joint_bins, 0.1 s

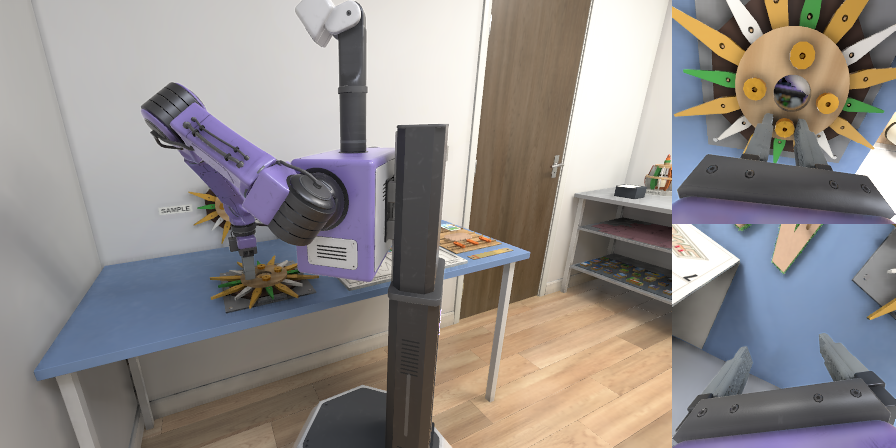R joints 105 82 69 126 -61 -100 77, 400 -319 77, 0 0 -100, 4 100 0, 94. L joints 128 4 47 113 -45 -52 138, 376 7 45, 0 0 -100, -69 72 0, 32. Torso joints 627. Base. Camera -176 722 455, 34 -89 -29, -94 -35 -2

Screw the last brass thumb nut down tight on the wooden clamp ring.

128 128 128 128 128 128 128 255 131 125 125 128 134 131 129 87 128 128 128 128
